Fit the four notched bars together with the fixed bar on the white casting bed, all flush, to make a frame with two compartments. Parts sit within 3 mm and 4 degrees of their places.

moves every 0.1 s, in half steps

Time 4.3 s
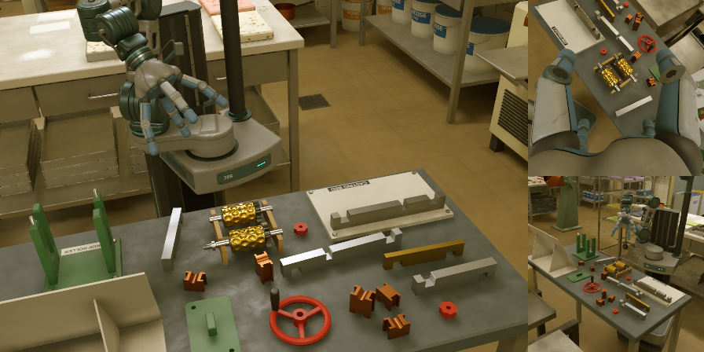C534 R452643516555573459420532450160t500407658i593500658m500593658r407500658e416600606

hold
R500494500
R500480500e500482500
R500464500e500464500
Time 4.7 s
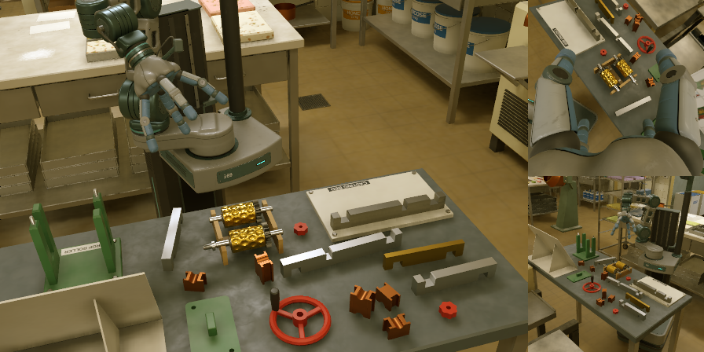C534 R452639516555573459420532450160t500407658i593500658m500593658r407500658e416598606

R500454500e500456500
R500456500e500458498
R500462500e500460500
R500476500e500468502
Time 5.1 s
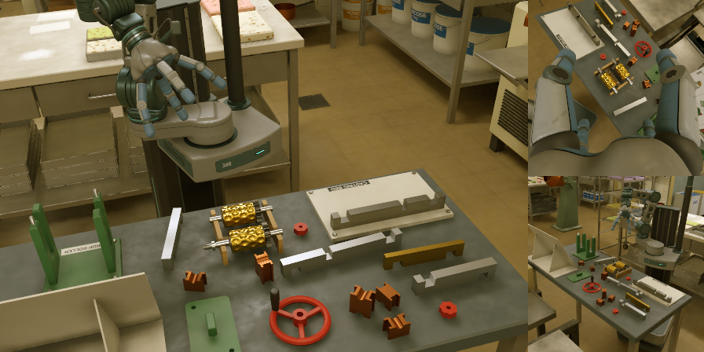C534 R452630516555573459420532450160t500407658i593500658m500593658r407500658e416589606

R500492500
hold
hold
hold
hold
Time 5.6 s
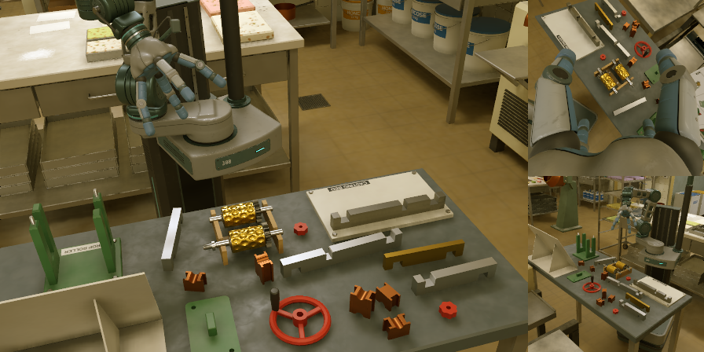C534 R452630516555573459420532450160t500407658i593500658m500593658r407500658e416587606

B503500505
B513500518
B526501537
R507502495 B536502552
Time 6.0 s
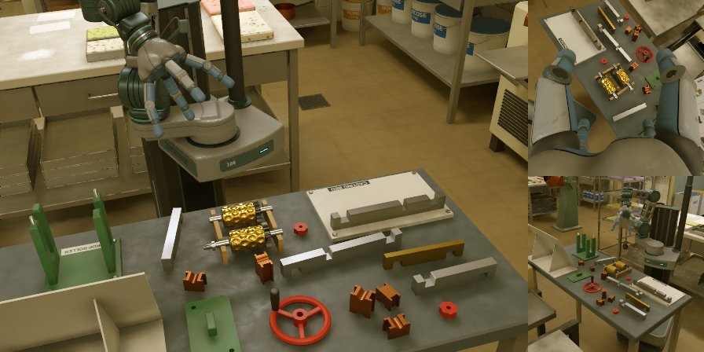C534 R460630512557573462422532446160t500407658i593500658m500593658r407500658e419587600

B540502557
B538502553
B532501543
B520501527
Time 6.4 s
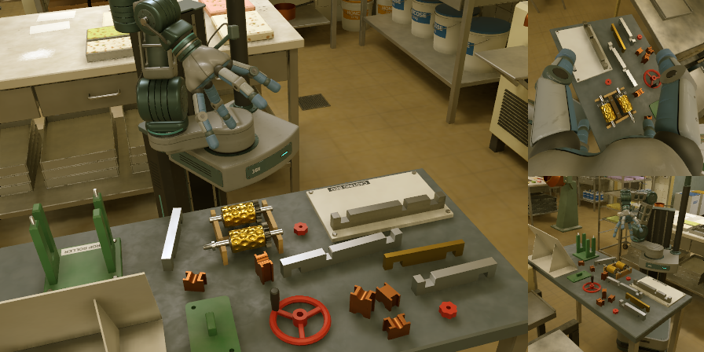C534 R487630502562573472432532434160t500407658i593500658m500593658r407500658e431587583

B507500509
R494498504
hold
hold
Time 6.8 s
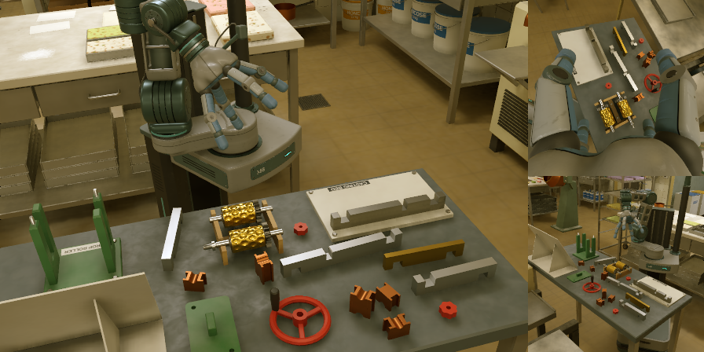C534 R489630502563573473433532433160t500407658i593500658m500593658r407500658e432587581

hold
hold
R503494499t500508500i492500500m500492500r508500500
R508486495499500502500t500512500i488500500m500488500r512500500
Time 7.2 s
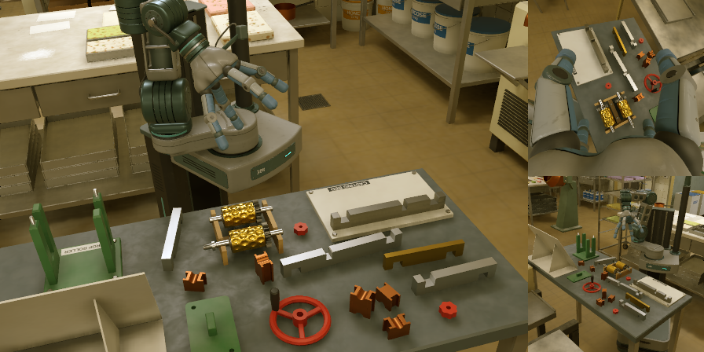C534 R489630502563573473433532433160t500408658i592500658m500592658r408500658e432587581

R528472482495496507500t500511500i489500500m500489500r511500500
R547460470491492514500t500511499i490500499m500490499r510500499
R555466467484486522500t500511500i489500500m500489500r511500500
R551478472480480527500t500511500i489500500m500489500r511500500
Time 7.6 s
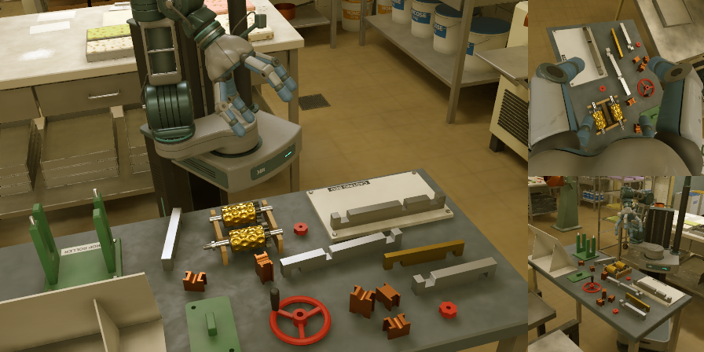C534 R497623496557577471435521427134t500424657i577500658m500578658r422500658e433587573

R544486478478476526500t500512500i489500500m500488500r512500500
R540490478478474526500t500511500i489500500m500489500r511500500
R538494478478474524500t500511500i489500500m500489500r511500500
R540496478478474524500t500512500i489500500m500489500r511500500
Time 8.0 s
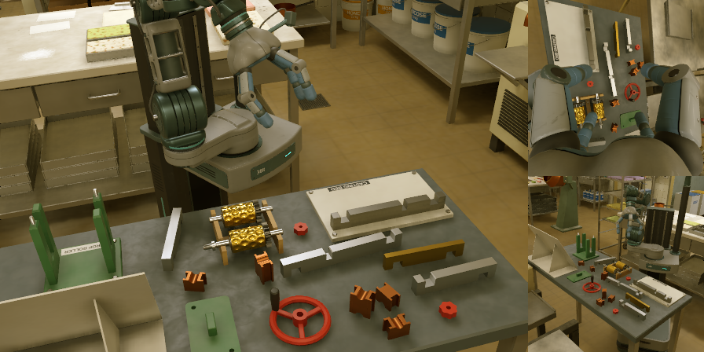C534 R506621491547583469449497414107t500438658i565500658m500564658r436500658e435588564

R539500480477474523500t500512500i489500500m500489500r511500500
R539502480477472523500t500512500i489500500m500489500r511500500
R537504480478472524500t500512500i488500500m500488500r512500500
R537506480478472524500t500512500i488500500m500488500r512500500
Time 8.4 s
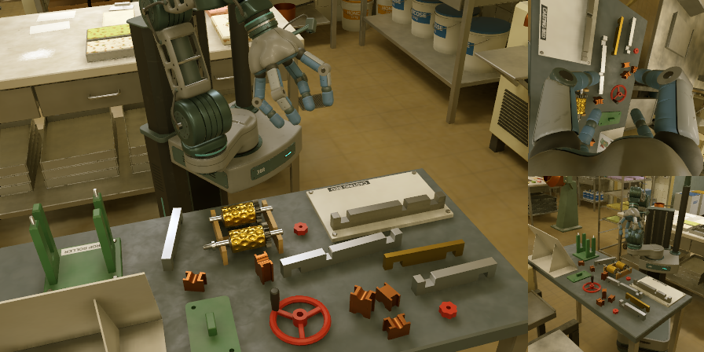C534 R514622487540585464471475408080t500453658i552500658m500552658r448500658e443591560

R539508480478472524500t500513500i488500500m500487500r513500500
R538508482478472524500t500506500i487500500m500487500r513500500
R539512480481470523500t500505500i493500500m500494500r506500500
R540512478482468521500i494500500m500494500r506500500
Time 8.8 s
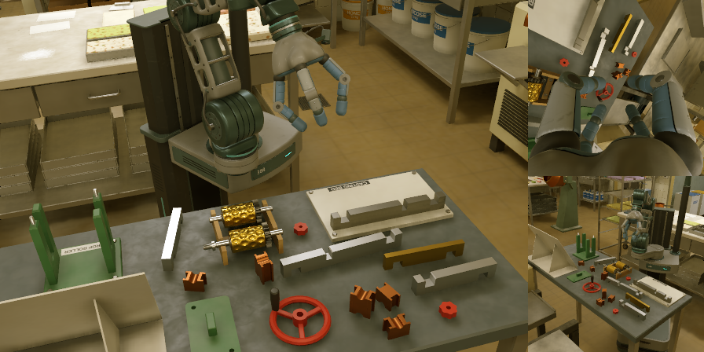C534 R523623483534585460497459409055t500464658i538500658m500538658r462500658e458593562

R539514476483466517500t500504499i496500499m500496499r504500499
R540516478484464515500t500508497i489500496m500488496r512500496
R540518478484464515500t500501500i498500500m500498500r502500500
R542518479484464513500t500498501
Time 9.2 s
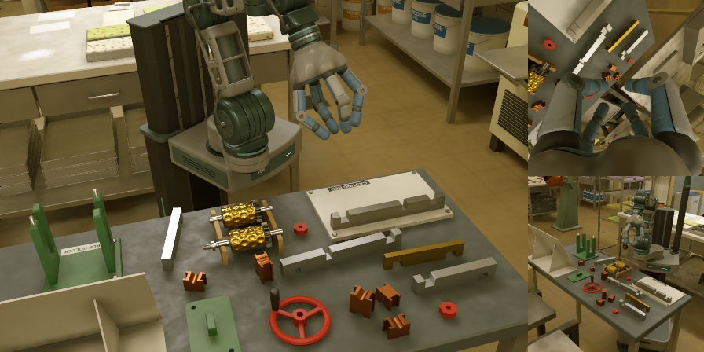C534 R531627478534585459526450418041t500470656i531500656m500530656r470500656e467591560

R542520479486464514500
R538520478486464514500
R539522480484462513500m500501500r499500500
R541522481484462515500
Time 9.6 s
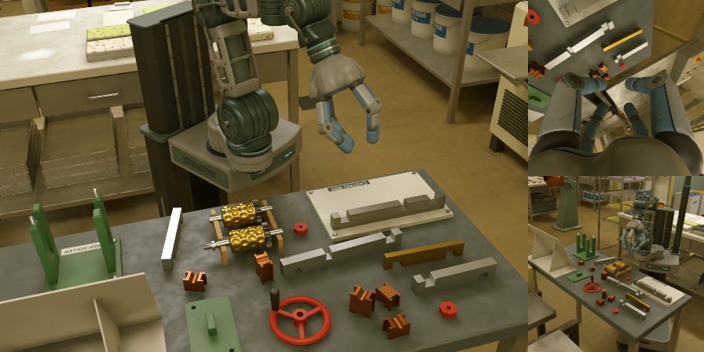C534 R541632474536584460553446435048t500466658i534500658m500534658r466500658e472588555

R539522480484464515500
R539524480484464513500
R537526481484464513500
R535526481484464513500
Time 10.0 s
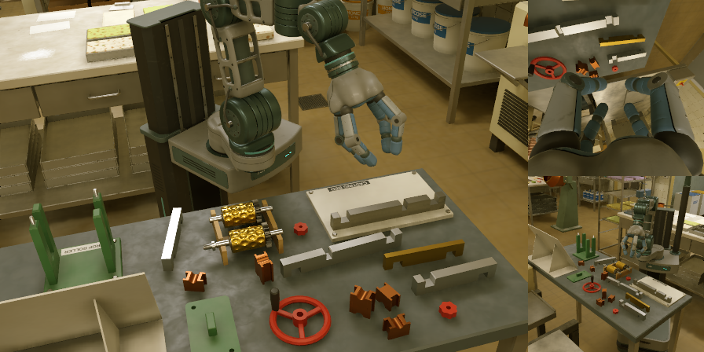C534 R549637469538584460574447459048t500466658i534500658m500534657r466500657e478587550

R537528481484464513500
R537528481484464515500
R536528483482464515500
R536528483483464513500
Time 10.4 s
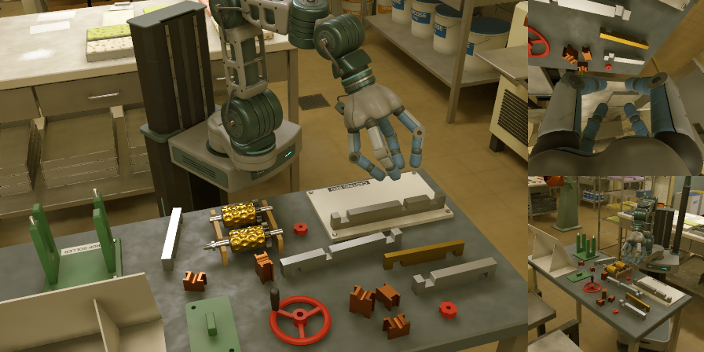C534 R557643465539583461587453487048t500466658i534500658m500534657r466500657e483586545

R534530483484464513500
R535530481484464513500
R535532481487462512500
R534532483491462512500
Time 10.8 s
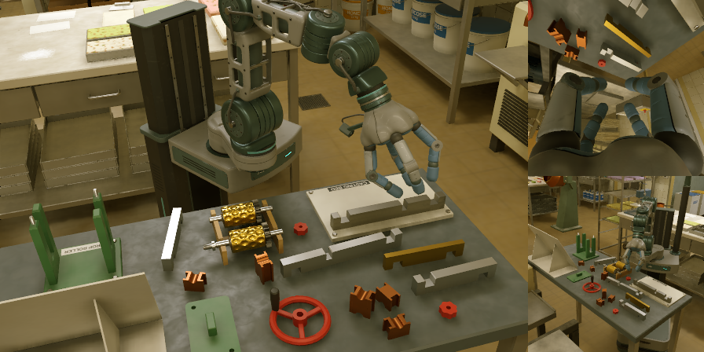C534 R565650461541583463591462517048t500466658i534500658m500534657r466500657e489585538

R530534481497460509500
R530534481499460508500
R528534481500460506500
R530534481501458504500
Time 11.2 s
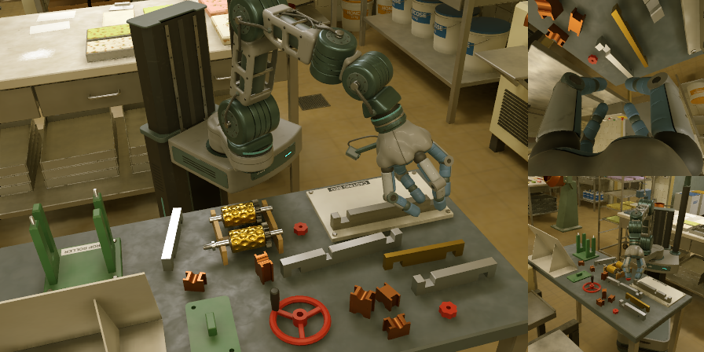C534 R572657458545586475584469544048t500466658i534500658m500534657r466500657e495588526

R530534481501458504500
R528536481502458505500
R528536482503458503500
R526538482504458499500
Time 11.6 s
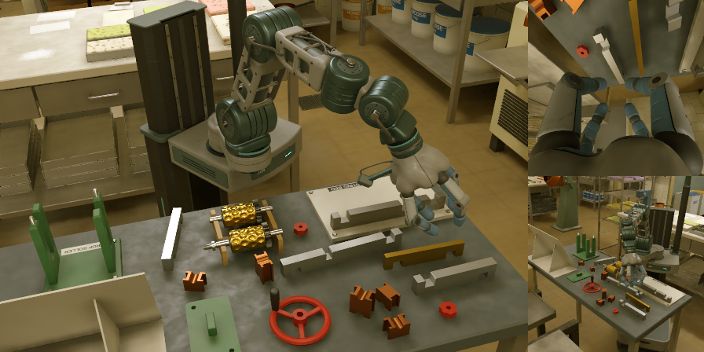C534 R578665454547588491567471568048t500466658i534500658m500534657r466500657e502594512

R526542482505460498500
R528550481508462496500
R529562479508468496500
R527570480508478496500
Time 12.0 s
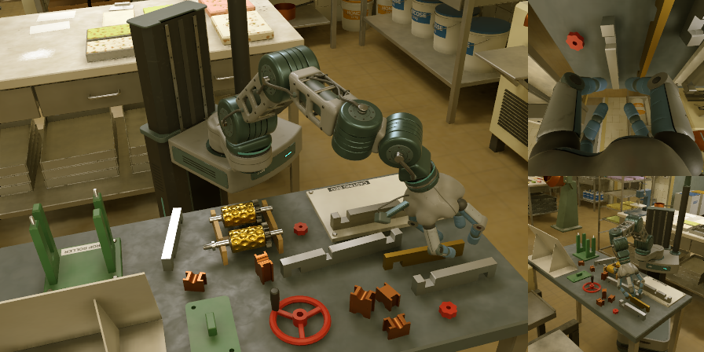C534 R584676450548587509545467583049t500466658i534500658m500534657r466500657e509610495

R517552489505488498500
R508526496
R500506500
hold
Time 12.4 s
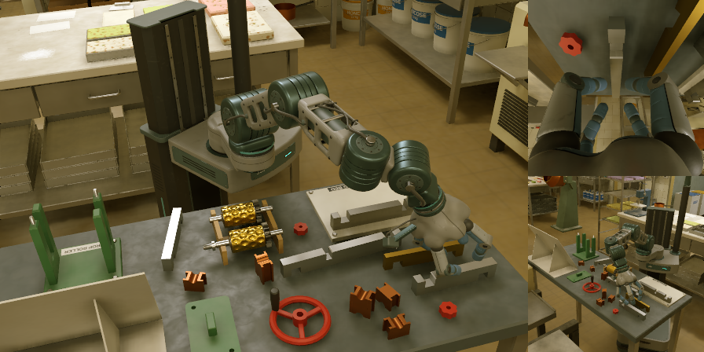C534 R586683449548587513540465584049t500466658i534500658m500534657r466500657e512618490

hold
hold
R500506500
R500516500
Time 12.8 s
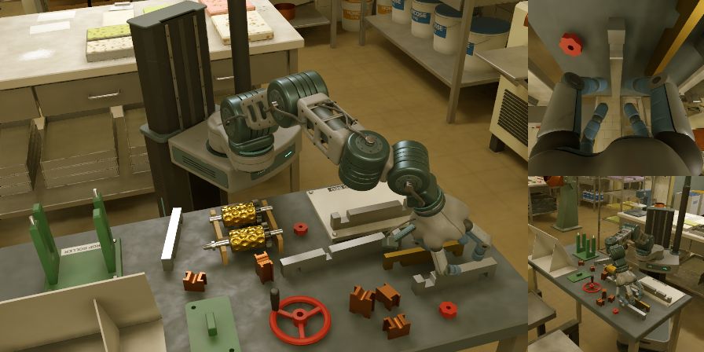C534 R586684449548587513540465584049t500466658i534500658m500534657r466500657e512617490

R501528498
R500538500500502500500
R500542500
R500538500
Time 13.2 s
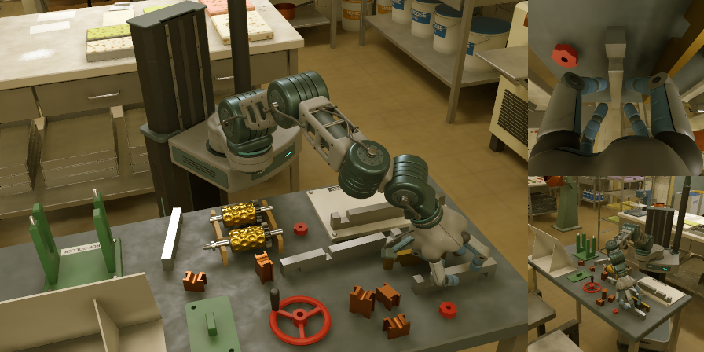C534 R586691449549586513541464584049t500466658i534500658m500534657r466500657e512618490

R500530500
R500520500
R500510500
hold
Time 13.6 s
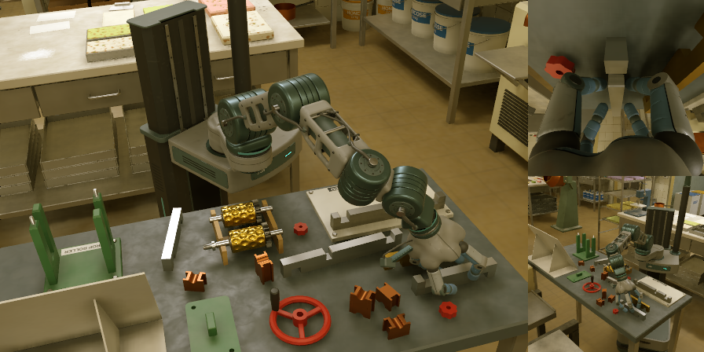C534 R586696449549586513541465584049t500466658i534500658m500534657r466500657e512619490

hold
hold
Rt500505500i494500500m500495500r505500500
hold
Rt500506500m500495500r505500500
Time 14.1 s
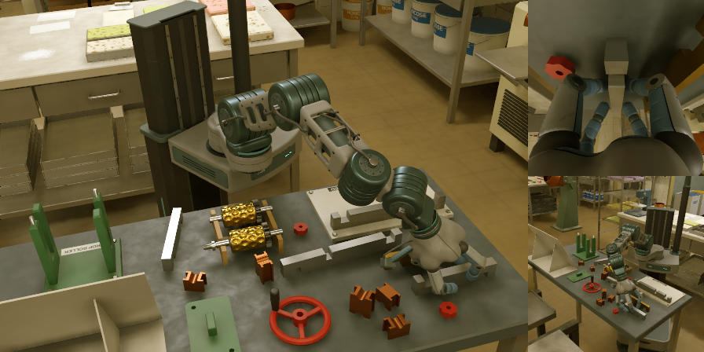C534 R586696449549586513541465584041t500470658i529500658m500530657r470500657e512619490

Rt500506500i494500500m500495500r505500500
Rt500505500i494500500m500495500r505500500
Rt500506500i494500500m500495500r505500500
Rt500501500i500500499m500499500r505500500
Rt500502499i496500498m500498499r502500499
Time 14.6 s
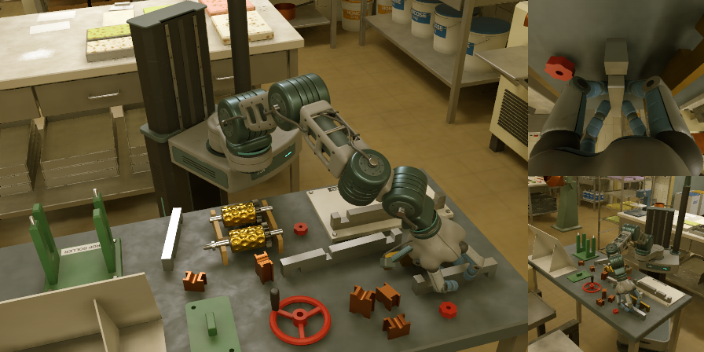C534 R586696449549586513541465584032t500475658i527500658m500527658r475500658e512619490

Rt500511494i482500491m500483492r515500492
Rt500521489i467500482m500469483r529500483
Rt500527485i460500474m500461475r537500476
Rt500525486m500463476
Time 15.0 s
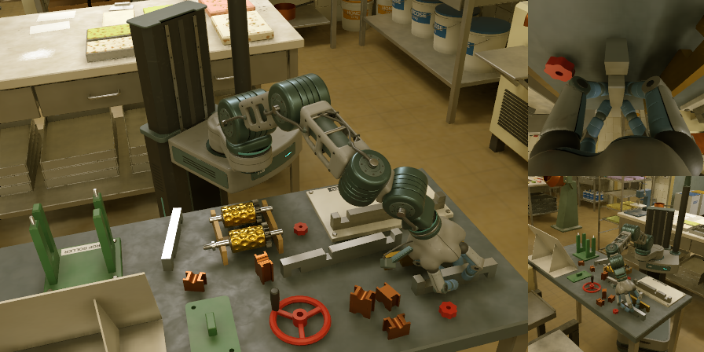C534 R586696449549587513541465584026t500478656i523500657m500523657r478500656e512619490

R500492500i462500475r535500477
R500482500
R498470499
R498462499
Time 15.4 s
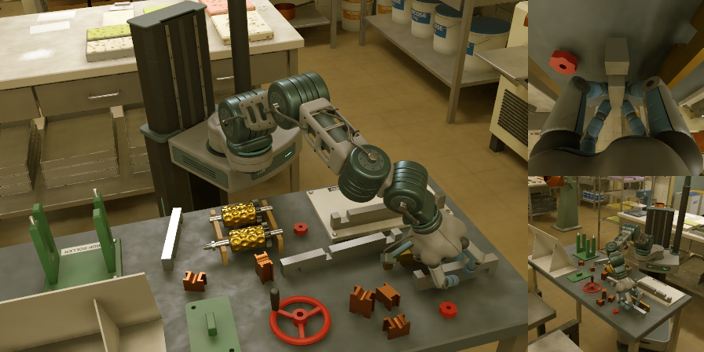C534 R586692449549587513541465584026t500478656i523500657m500523657r478500656e512618490

R500458500
R499466502
R497478501
R497490501
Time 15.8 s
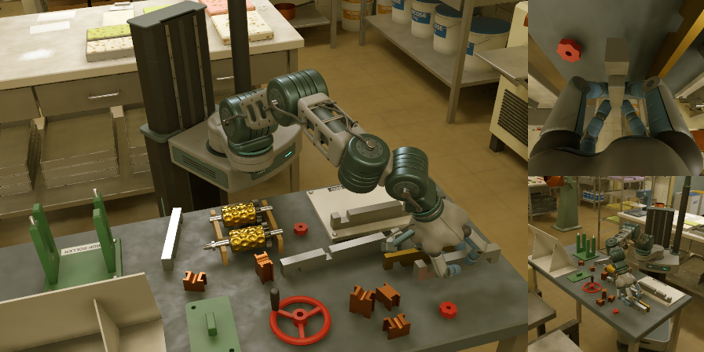C534 R586686449548587513541465584026t500478656i523500657m500523657r478500656e511617490

R500496500
hold
hold
R501492503
R504484508
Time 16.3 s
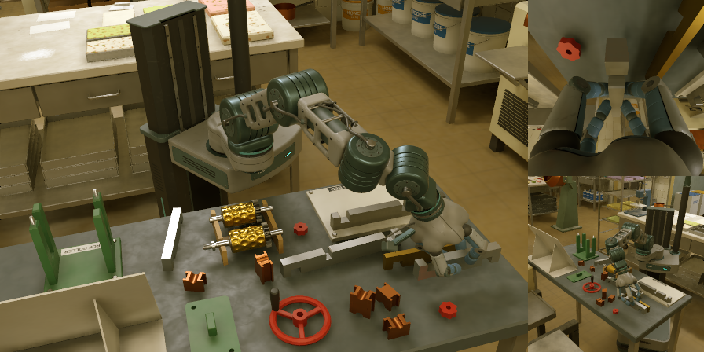C534 R586685449549587513541465584026t500478656i523500657m500523657r478500656e511617490

R507468526495508502500
R511458545489518507500
R511456553485528507500
R507464551485534507500
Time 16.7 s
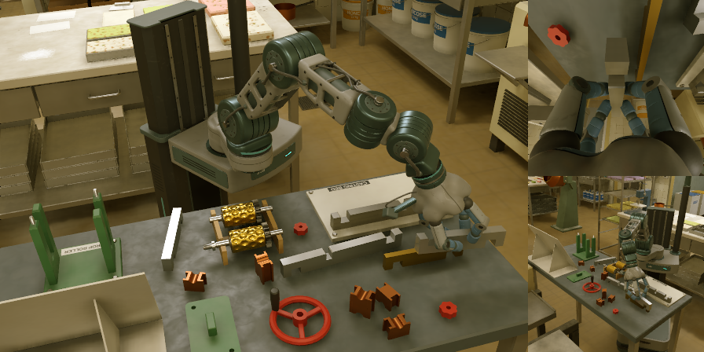C534 R589678458546589498555473579026t500478656i523500657m500523657r478500656e511603504

R503472550488536504500
R504472553491538501500e484456577
R503474556494538500500e485466571
R502476558497538497500e487472565
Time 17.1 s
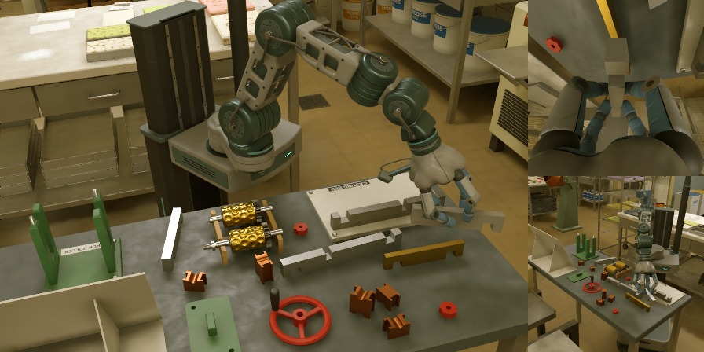C534 R589673469543588480575477562026t500478656i523500657m500523657r478500656e507592521

R505480562504538495500e490476556
R503482561508538495500
R503484563510538495500
R502488565510536495500
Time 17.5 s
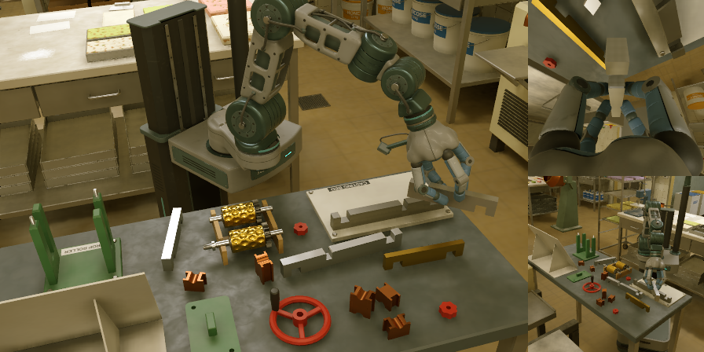C534 R590669482540588473588471537026t500478656i523500657m500523657r478500656e505588532

R500492564511536493500
R498494563511536493500m501464476
R498498563511536493500m501464476
R498502565511536493500m501464476
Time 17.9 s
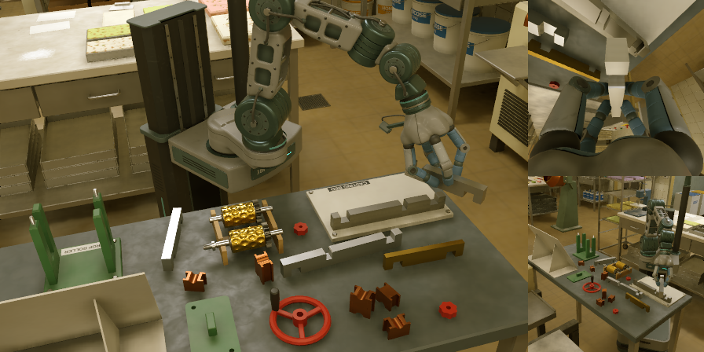C534 R590669495537588469593464509026t500478656i523500657m500523657r478500656e503586540

R496506563508538495500m501464476
R496510563508538496500m501464476
R497514561504538499500m502464476
R496518558501538503500m502464476
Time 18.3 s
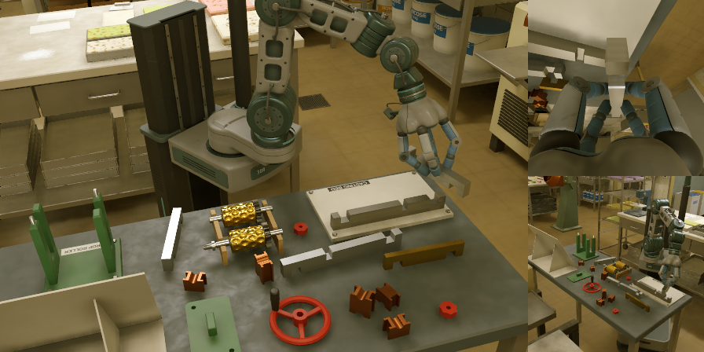C534 R589671508529588463590462481026t500478656i523500657m500523657r478500656e505586547

R497522556497538503500m502464476
R495528554494538504500m502464476
R494538551492532505500m502464476
R494544547492522505500m502464476
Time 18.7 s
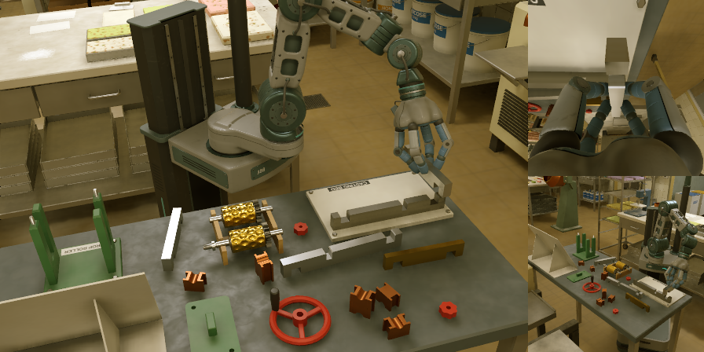C534 R587679519516587453584463460026t500478656i523500657m500523657r478500656e516586555

R495534532494512504500m502464476
R497518514m502464476
R499506504m502464476
Rm502464476
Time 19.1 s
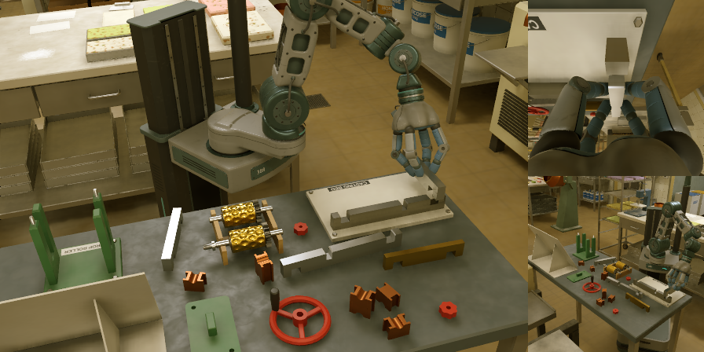C534 R587683522513586451583464458026t500478656i523500657m500523657r478500656e521587559

Rm502464476
Rm502463476
Rm502463476
Rm502463476
R498500499m502464476
R498504499m502464476
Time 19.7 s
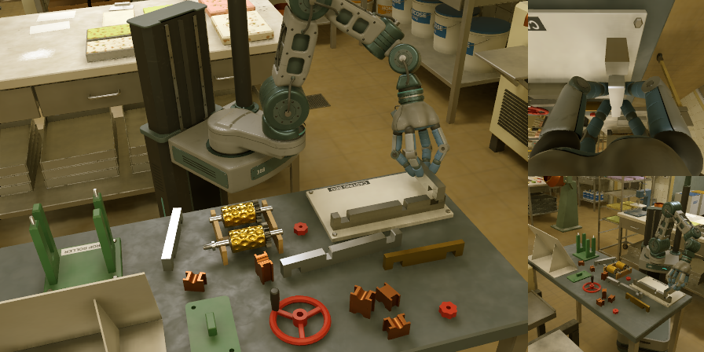C534 R587683522513586451583464458026t500478656i523500657m500523657r478500656e521587558

R496510499m502463476
R498514499m502463476
R498516499m502463476
R498518499m502463476
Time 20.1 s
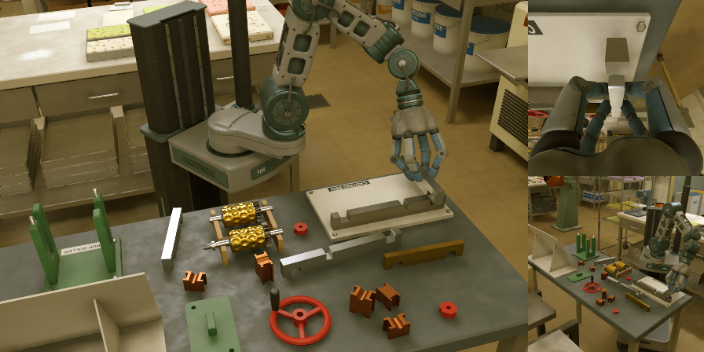C534 R586686522513586451583464458026t500478656i523500657m500523657r478500656e523587558

R498518499m502463476
R500516500m502463476r534499478
R500514500i462499475m502463475r534499478
R499514502i462499475m502463475r534499478
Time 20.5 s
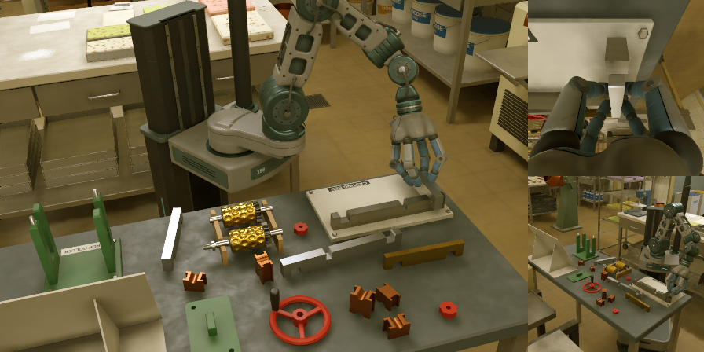C534 R586690522513586451583463458026t500478656i523500657m500523657r478500656e525588559

R500516500m502464476r534499478
R500516500i462499475m503463475r534499478
R500510500i462499475m503463475r534499478
R498508499t501524487i462499475m503463475r534499478
